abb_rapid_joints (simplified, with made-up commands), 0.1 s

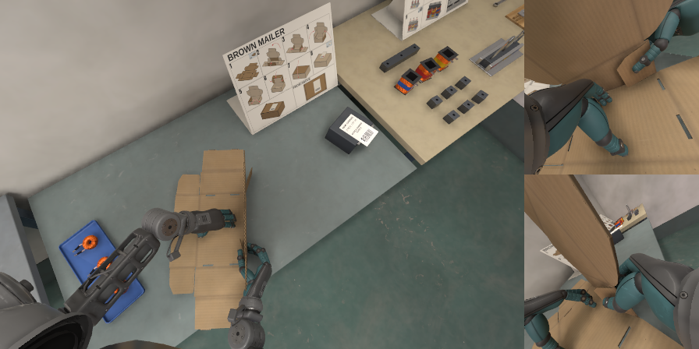R joints -34 -1 -39 83 40 30 23, 253 99 830, 50 79 -35, 85 -53 1, 16, tips 16 31 124, 21 62 126, 4 61 125, -12 55 122. L joints -37 14 1 113 44 -50 -53, 271 215 797, -1 -3 -100, -72 70 -1, 91, tips 14 6 124, 21 -99 125, 4 -100 125, -13 -100 122. Torso joints 500. Base. Head 26 69. Camera 211 25 1639, 33 16 -93, 44 -90 0
T_ROB_R: MoveAbsJ [-34.0,-1.3,-38.7,82.9,40.2,29.9,22.9], v10, fine, tool0;
T_ROB_R: g_MoveTo 16.1;
T_ROB_R: Set_thumb [15.5,30.5,124.4];
T_ROB_R: Set_index [21.0,62.1,125.8];
T_ROB_R: Set_middle [4.2,61.1,124.9];
T_ROB_R: Set_ring [-12.3,55.3,121.7];
T_ROB_L: MoveAbsJ [-37.1,14.2,0.7,113.4,43.9,-50.3,-53.4], v10, fine, tool0;
T_ROB_L: g_MoveTo 91.1;
T_ROB_L: Set_thumb [14.5,6.4,123.8];
T_ROB_L: Set_index [20.6,-99.2,125.3];
T_ROB_L: Set_middle [4.3,-100.2,125.2];
T_ROB_L: Set_ring [-12.6,-99.7,121.6];
Set_torso [500.5];
Set_base [0.0,0.0,0.0];
Set_head [25.9,68.7];

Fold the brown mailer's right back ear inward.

T_ROB_R: MoveAbsJ [-34.4,-1.3,-38.9,83.0,40.1,30.2,22.8], v30, fine, tool0;
T_ROB_R: g_MoveTo 21.6;
T_ROB_R: Set_thumb [15.5,26.5,124.4];
T_ROB_R: Set_index [21.0,65.1,125.8];
T_ROB_R: Set_middle [4.2,65.1,124.9];
T_ROB_R: Set_ring [-12.4,59.3,121.7];
T_ROB_L: MoveAbsJ [-36.1,13.7,0.3,111.9,40.7,-52.2,-51.2], v80, fine, tool0;
T_ROB_L: g_MoveTo 88.2;
T_ROB_L: Set_thumb [14.2,6.4,123.7];
T_ROB_L: Set_middle [2.3,-93.6,128.7];
T_ROB_L: Set_ring [-12.6,-99.6,121.7];
Set_torso [499.5];
Set_base [0.1,-0.1,0.0];
